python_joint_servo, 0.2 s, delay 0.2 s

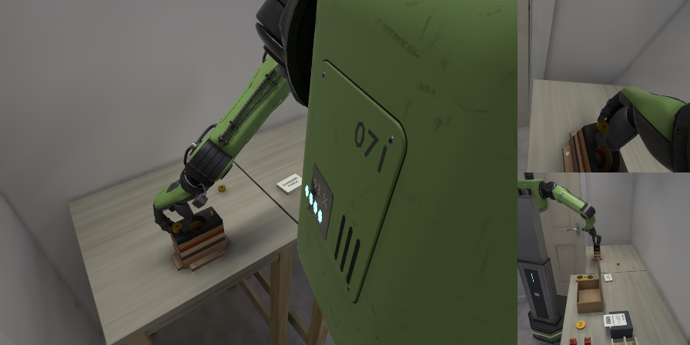R joints -50 64 113 -38 82, 281 -427 123, -1 1 -100, 92 -39 -1, 18, tips 15 31 124, 23 63 124, 6 64 124, -10 42 56. Torso joints 929. Base. Camera 195 112 686, -16 -77 -62, -98 22 -2
arm.servo_j([-0.864, 1.122, 1.970, -0.657, 1.438])
arm.gripper.move(0.018)
arm.move_thumb(0.015, 0.031, 0.124)
arm.move_index(0.023, 0.063, 0.124)
arm.move_middle(0.006, 0.064, 0.124)
arm.move_ring(-0.010, 0.042, 0.056)
torso.move(0.929)
base.move(0.000, 0.000, 0.000)

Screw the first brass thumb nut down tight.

arm.servo_j([-0.625, 0.832, 2.035, -1.229, 1.597])
arm.gripper.move(0.003)
arm.move_thumb(0.017, 0.048, 0.118)
arm.move_index(0.023, 0.058, 0.123)
arm.move_middle(0.006, 0.057, 0.121)
arm.move_ring(-0.010, 0.042, 0.057)
